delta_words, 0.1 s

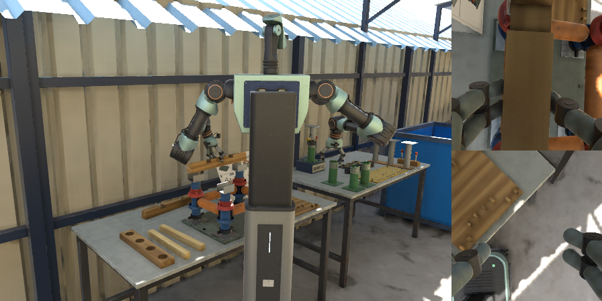R 591 508 2028, 1 96 29, 100 0 -3, 73, tips 0 -46 145, 12 45 147, -12 45 147. L -38 508 2026, 38 92 8, 65 -20 -74, 34, tips 0 25 145, 12 -25 146, -12 -25 146. Base. Camera 827, 0 22 98, 100 -1 0

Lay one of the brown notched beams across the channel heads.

R right 0 close 1t500499500i500500500m500501500 L down 2 near 1 tipaway 0 close 15t500472488i500523491m500523492 B500500500
